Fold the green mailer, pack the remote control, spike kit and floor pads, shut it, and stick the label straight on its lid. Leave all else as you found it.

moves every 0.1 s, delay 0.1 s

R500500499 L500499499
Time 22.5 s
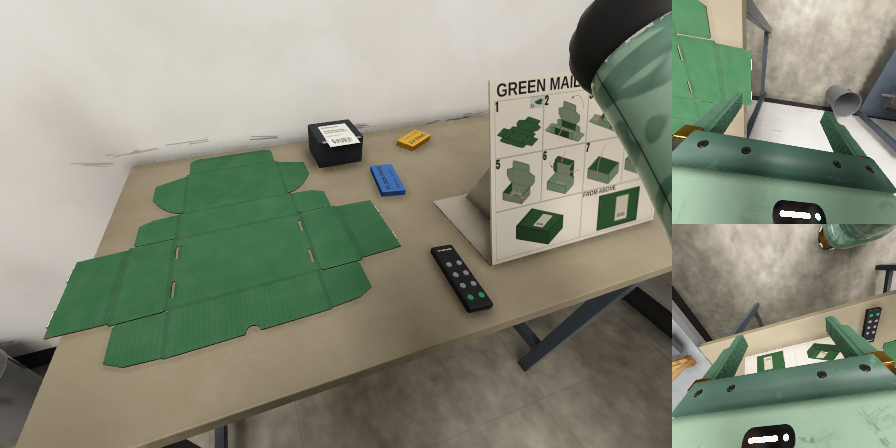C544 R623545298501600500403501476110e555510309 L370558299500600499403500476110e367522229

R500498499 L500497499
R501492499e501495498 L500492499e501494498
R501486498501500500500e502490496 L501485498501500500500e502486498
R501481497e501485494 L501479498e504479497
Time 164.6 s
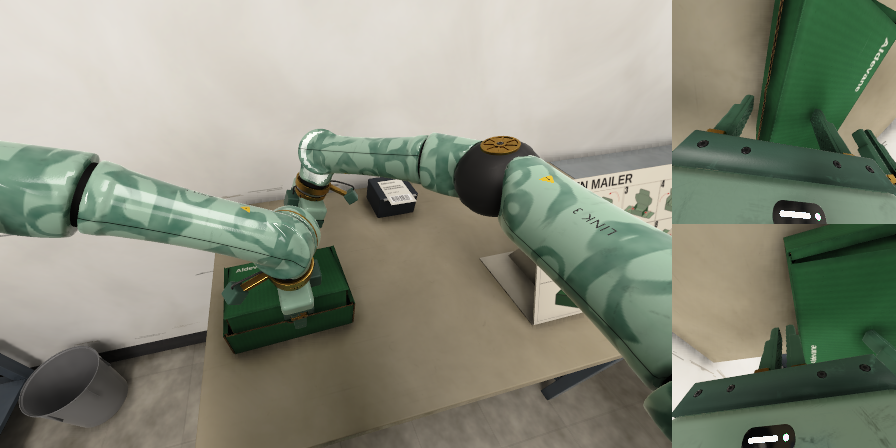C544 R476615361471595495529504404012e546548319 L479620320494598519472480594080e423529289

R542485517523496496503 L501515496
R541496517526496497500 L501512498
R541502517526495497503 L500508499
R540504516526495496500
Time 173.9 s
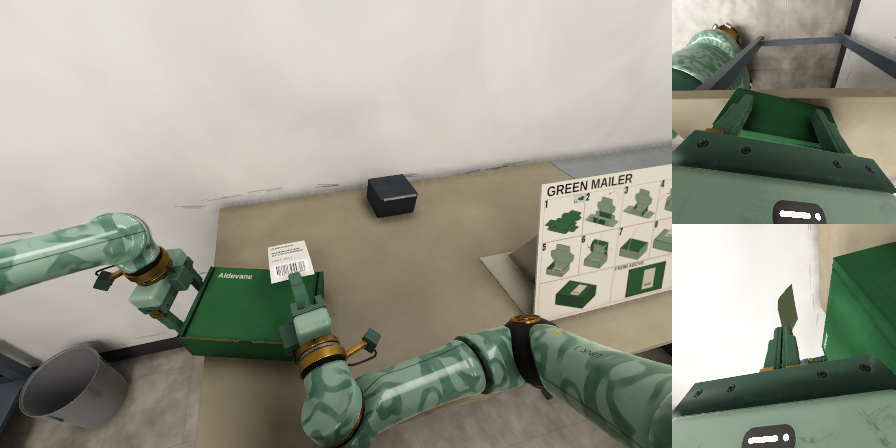C544 R479602323464500593500600500000e569602291 L427633323520598500501500600083e382552265

L524499492499486500500
L522500494500487500500
L519500496500489499500
L514499497500492499500
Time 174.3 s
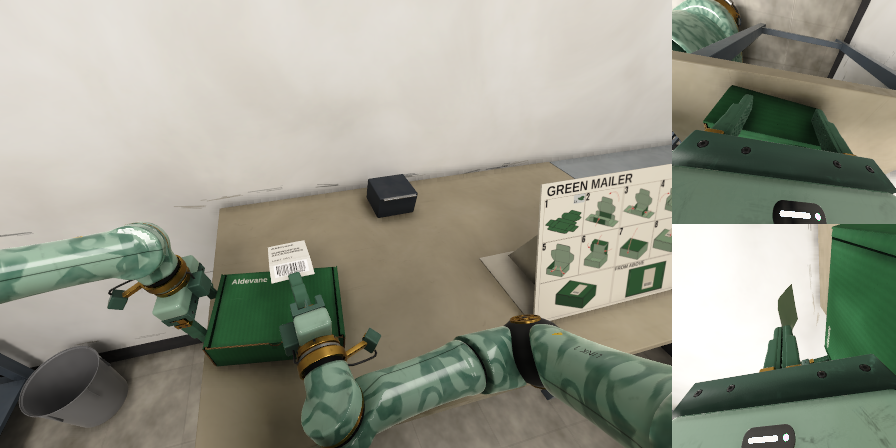C544 R479602323464500593500600500000e569602291 L436633320520598504481500598083e383550267

L509499498500495500500
R500504500 L502497498
R499509500e499499501 L497491498500500500485
R499511500 L495476498
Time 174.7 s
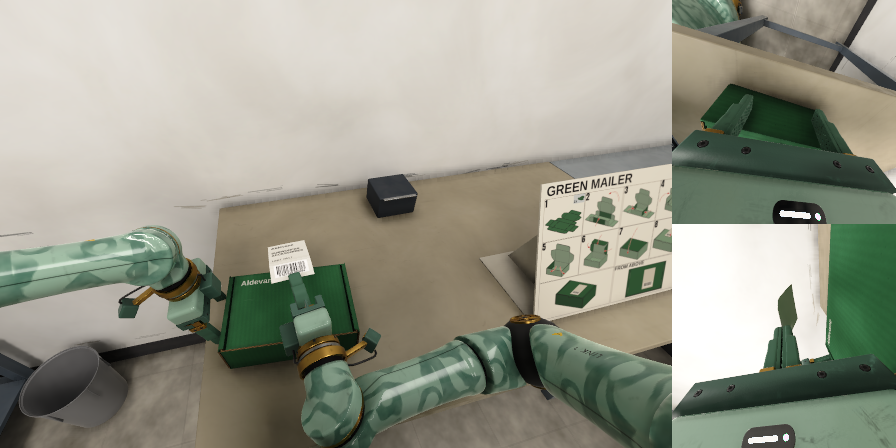C544 R479603323464500593500600500000e569602291 L440633319520598506473500596083e383550268

R499511501 L496462499500500500480
R499511501 L501453501
R499511501 L508451504500500500481
R499507500 L523459511e514473513
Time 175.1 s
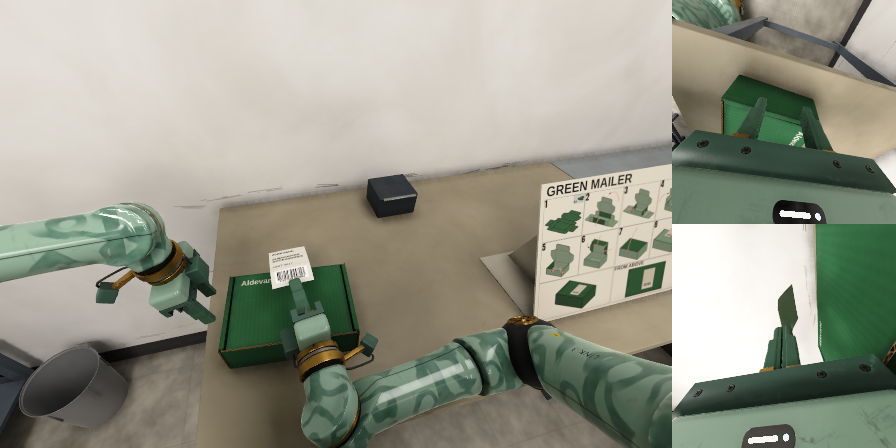C544 R478608324464500593500600500000e568602291 L439619319520598506473499596048e381542266

L536469517499500500483e526479524
L543477521e533486528
L545481522500500500488
L541484519
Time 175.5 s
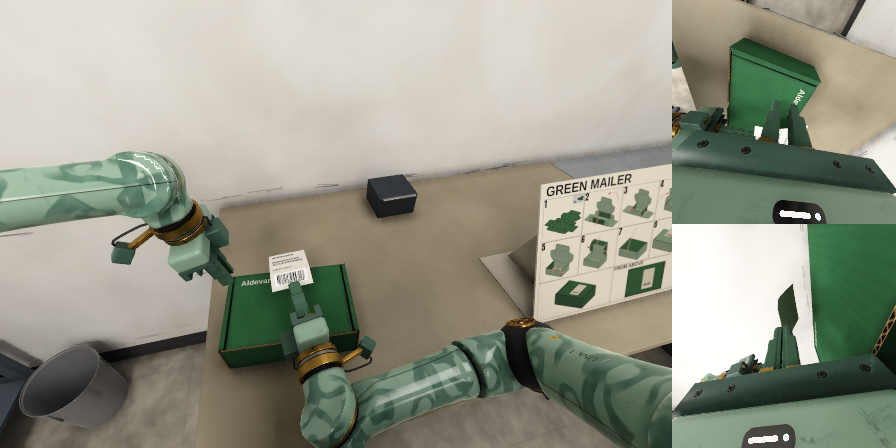C544 R478610324464500593500600500000e568603290 L452605325520598506472500596012e390533274

L532487514
L518492508
L506497503
hold
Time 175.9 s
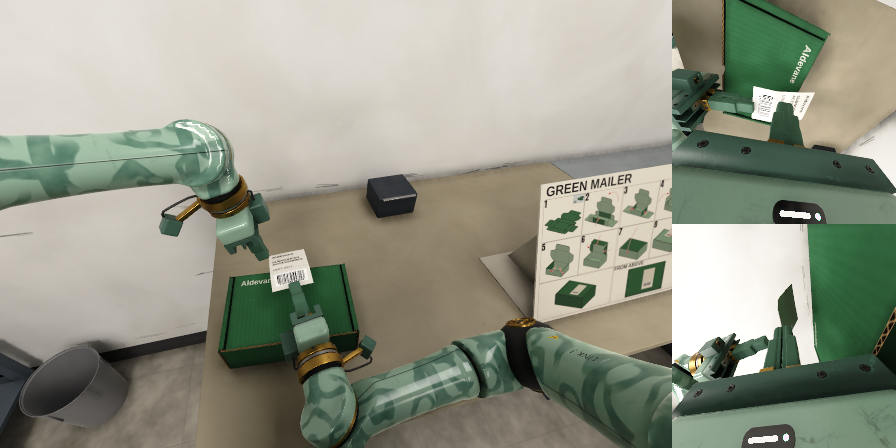C544 R478610324464500593500600500000e568603290 L465600332519598506472500596000e402531281

hold
R504504489500503500500 L515510500500504500500
R508509478500507500500 L529522501500508500500
R509513472499508500500 L534533502500509500500
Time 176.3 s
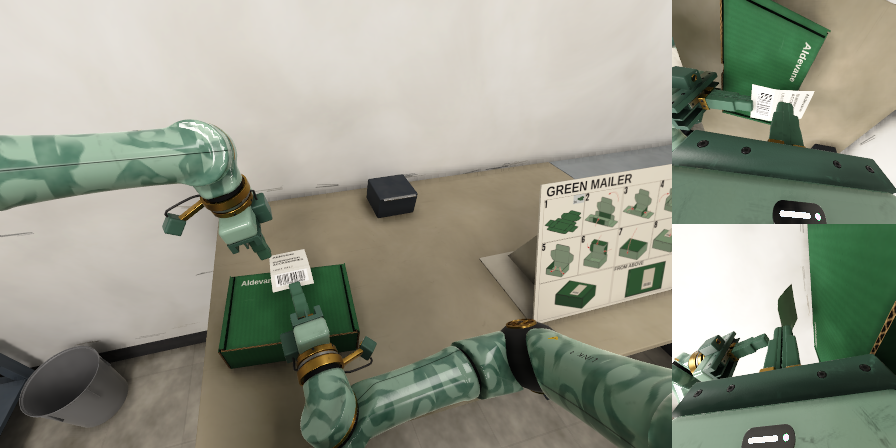C544 R479610322466499594500600501000e568604289 L468601332520598505474500597000e404532283

R508511476500508500500 L531538502500508500500
R504512486500506500500e494510485 L521537501
R502512496 L511533501
R500507501 L504523501e505512501
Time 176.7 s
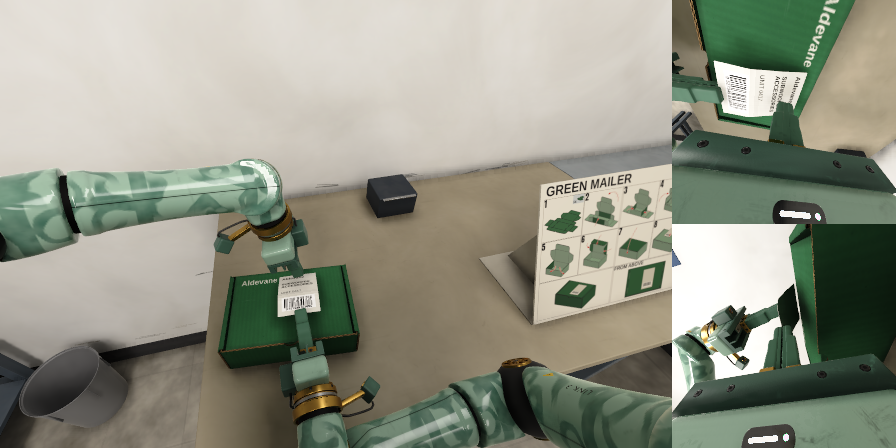C544 R482615313476500597500600500000e565610279 L480616333520598502485501599000e415543288

L501516499e502507500
L500509499501500500500e501504500
L500507500
L500506500
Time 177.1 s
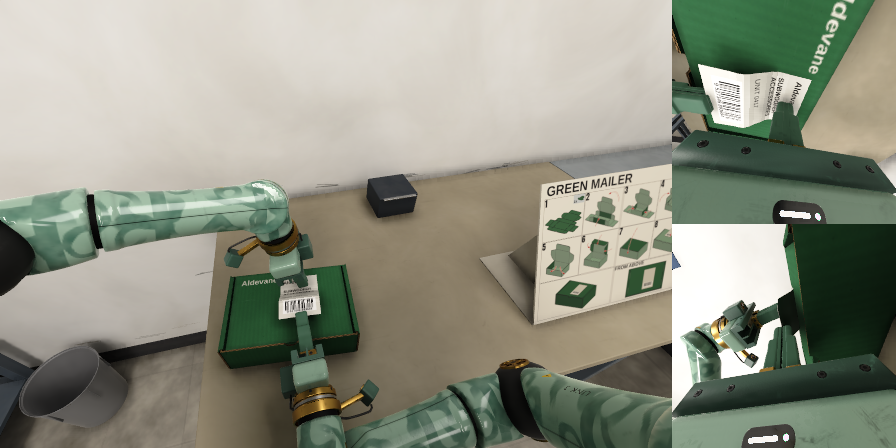C544 R482617313477500597500600500000e565611278 L481623333520598503485500599000e416547288

R500500500501500500511
R500498500
R500496499
R500497500
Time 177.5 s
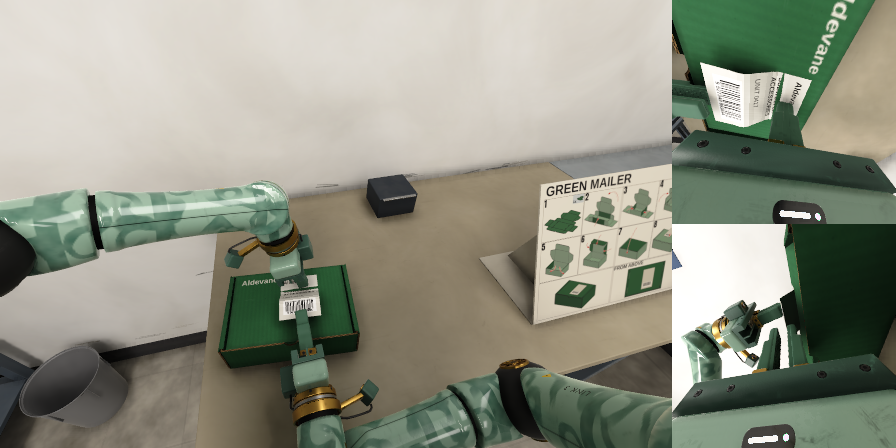C543 R482617313477500597500600500011e565611279 L481623333520598504485500599000e417547288

R500499500500499500500
R501499495499494500500
R503499489499488500500
R508497489500485500500
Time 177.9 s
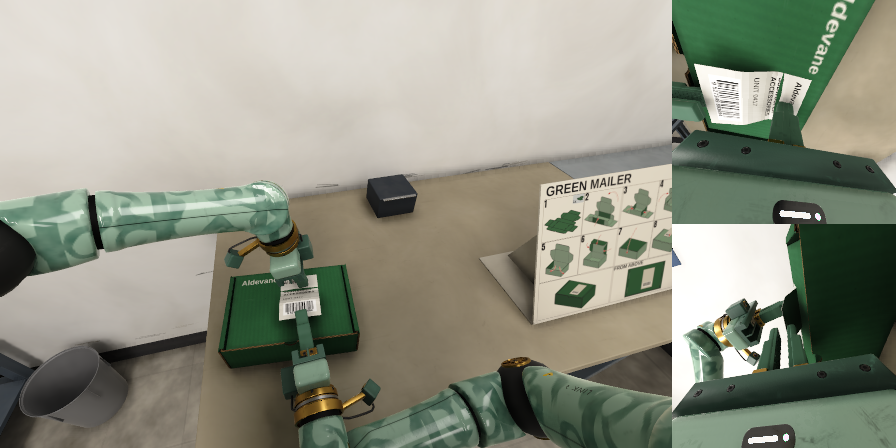C543 R482616312473500596500600500011e566610280 L481623333520598504485500599000e417547288

R514496492501485500507 L500504499
R524495498500490500500e534479516 L500497497
R534492504500496500511e537478510 L501491493
R541490509e542475506 L502489485
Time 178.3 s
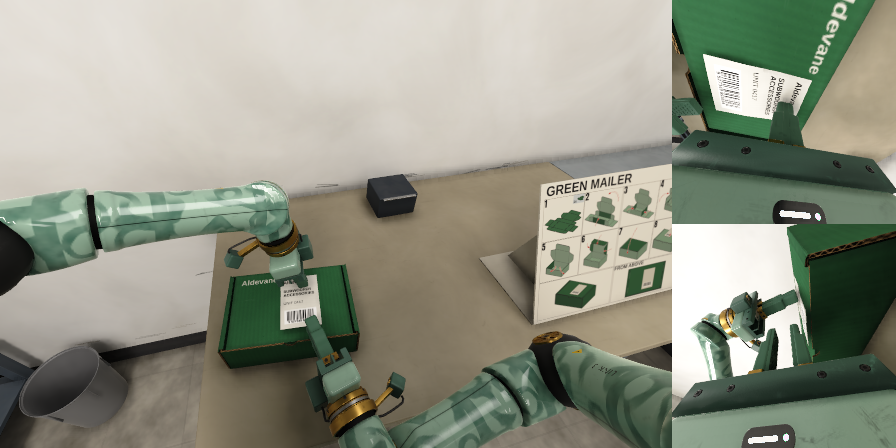C544 R488615308455500589500600500018e579602286 L481623332520598503485500599000e416546288

R547488514501500501510e545470503 L503493477
R547488520501502501500e544467502 L503503479
R545488525500503500508 L502510487
R542489526500503500500 L502512494
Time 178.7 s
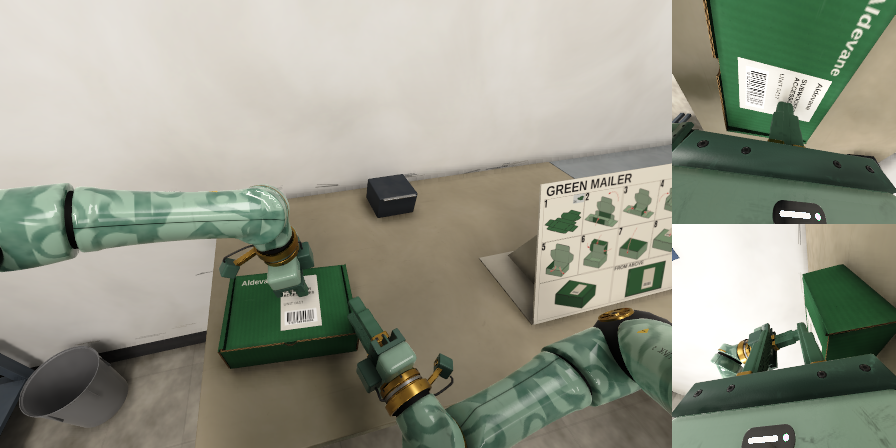C543 R507610315455500589500600500037e598590288 L482621325520598504485499599000e413543287

R540489525500503500506 L500510498
R534490522501503500500
R526493518500503500500e517478496 L500506499
R514496510
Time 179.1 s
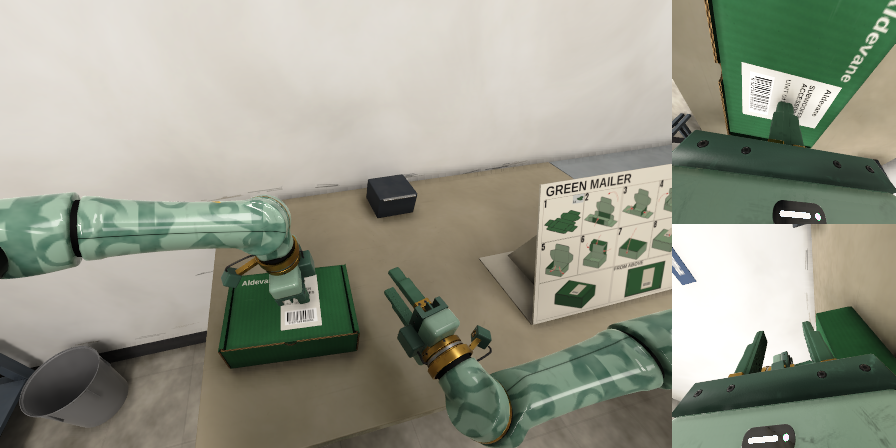C543 R524606325458500591500600500051e612576285 L482624324520598504485499599000e413545287

hold
R500500500
hold
hold
L500504498
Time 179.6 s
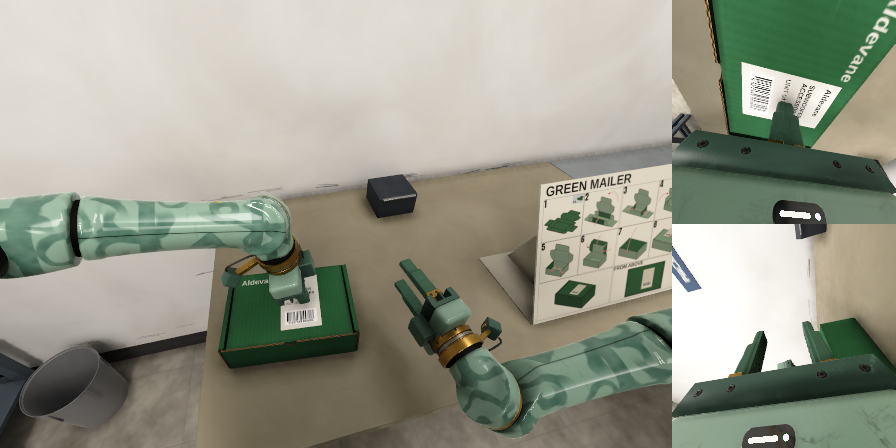C543 R527605328460500592500600500051e614573285 L483624324520598504485499599000e413545287

L500497496
L501490493
L503488484
L504493477
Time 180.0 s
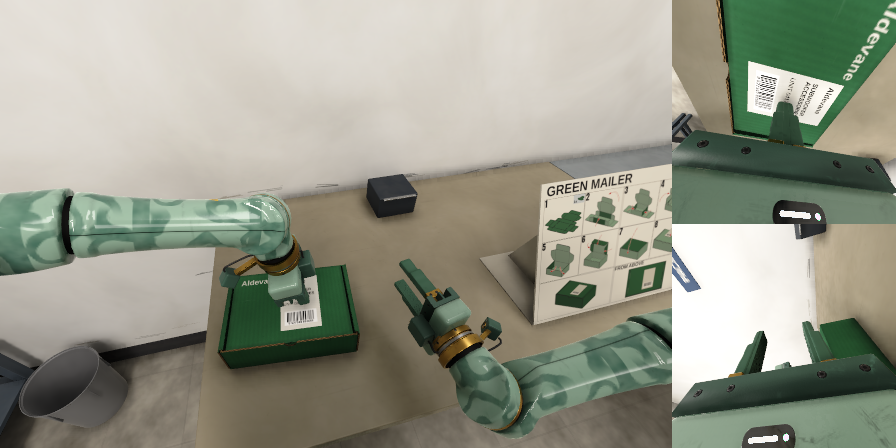C544 R527605327460500592500600500051e614573284 L483622322520598503485500599000e412544287

L503503480
L501510487
L501512494
L500510498
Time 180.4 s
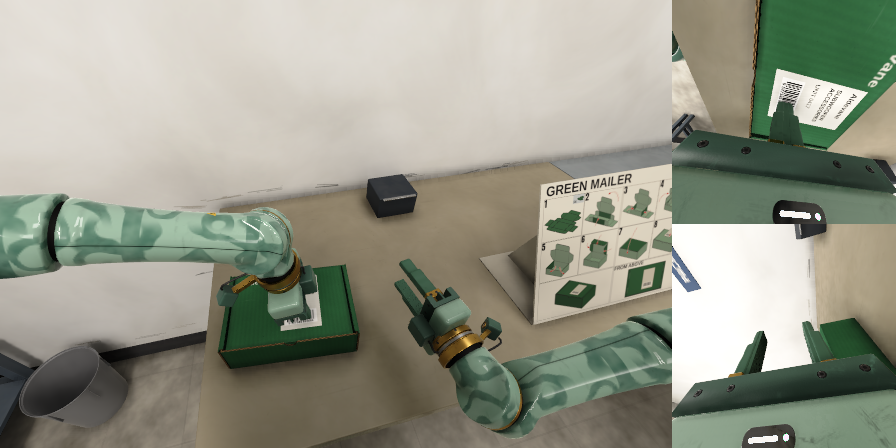C544 R527605327460500592500600500051e614573285 L484623314520598503485500599000e411543286

L500506499
hold
hold
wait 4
L498488500499501500511
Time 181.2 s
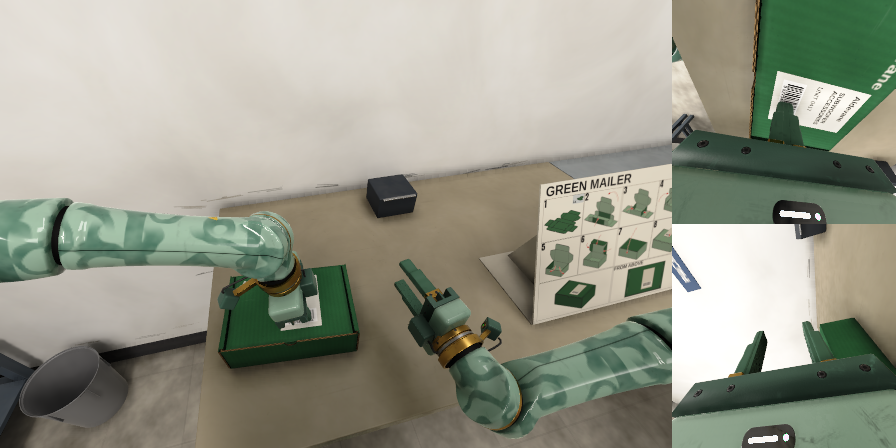C543 R527605328460500592500600500051e614573285 L484624315520598504485499599000e411544286

L493471501499501500536
L481459504
L467459504500500500524
L460463504
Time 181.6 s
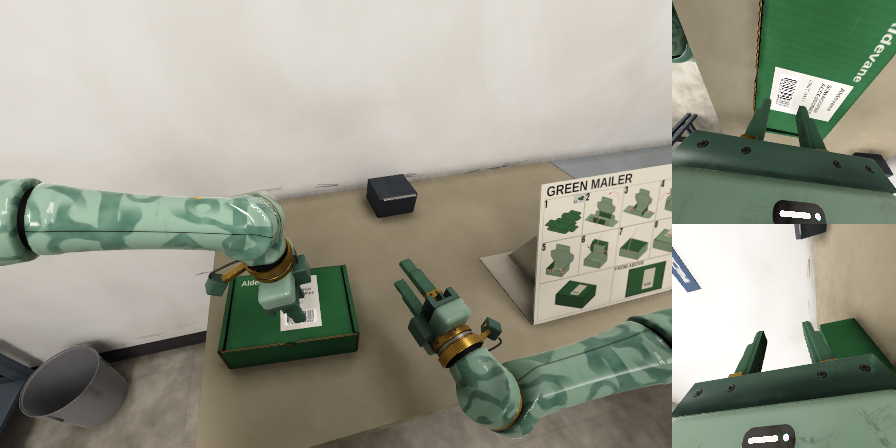C544 R527605327460500592500600500051e614573285 L480614315520598503486500599036e406537284

L458467505500500500515
L464473504e474484480
L472479503e483486485
L483488502e490493491
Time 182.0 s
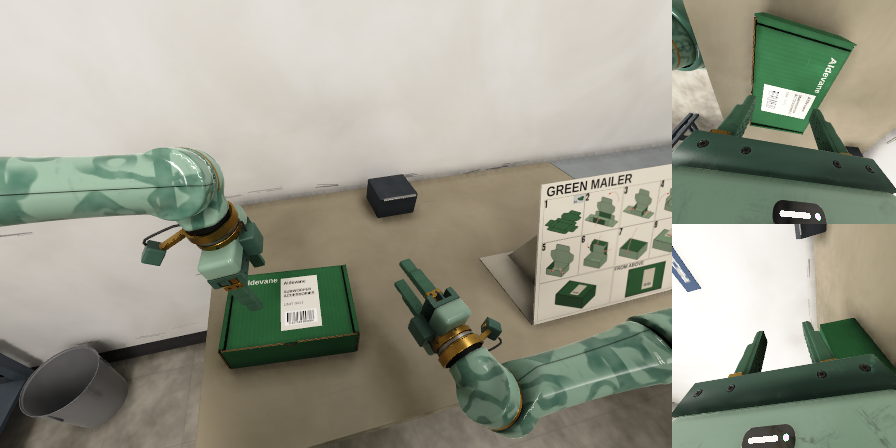C544 R527605327460500592500600500051e615573285 L464600317521598504486499599076e394530276

hold
hold
hold
hold
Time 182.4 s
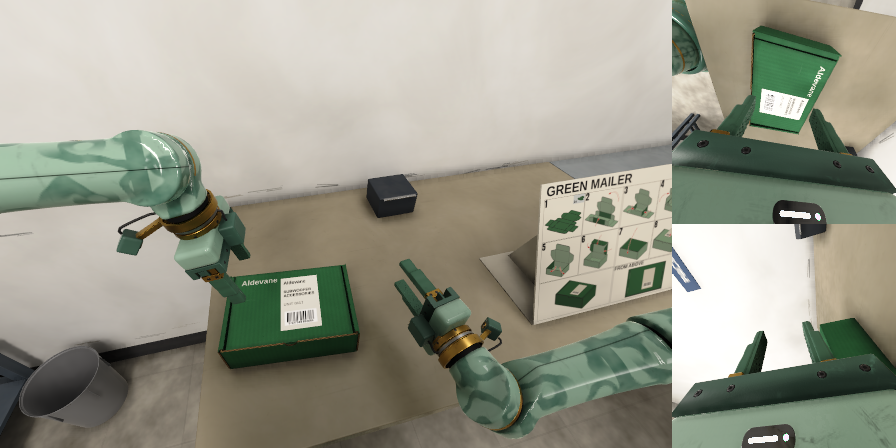C544 R527605327460500592500600500051e614573285 L459597318521598503486500599076e391528274

hold
hold
hold
hold
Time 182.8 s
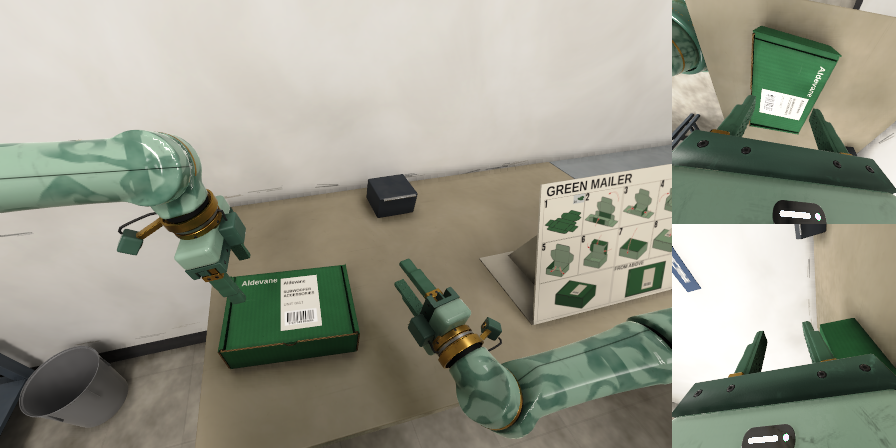C544 R527605327460500592500600500051e614573285 L459597318520598503486500599076e391528274

hold
hold
hold
hold
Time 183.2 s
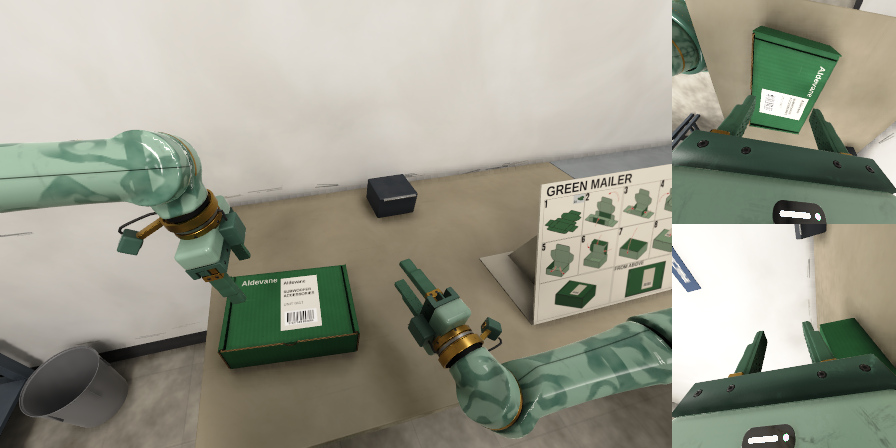C544 R527605327460500592500600500051e614573285 L459597318520598503486500599076e391528274

done
